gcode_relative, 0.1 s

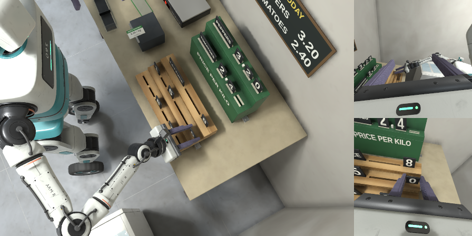R 574 -233 78, 76 29 -58, 36 -93 0, 47. L 336 80 516, 30 -93 -20, -87 -36 35, 128. Base. Camera 460 -500 1312, 5 26 -96, 99 -13 2

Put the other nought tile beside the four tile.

T1 G91 G1 X0.0 Y0.0 Z0.0 A0.0 B0.0 C0.0 S33.0
